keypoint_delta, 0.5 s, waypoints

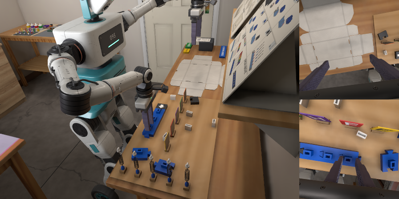R -54 645 742, 2 100 -1, -32 0 -95, 38. L 233 417 1200, 0 100 0, -37 0 -93, 128. Base. Camera 700, -5 56 83, 100 8 0

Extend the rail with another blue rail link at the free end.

R476479418489500496510500504 L500500500
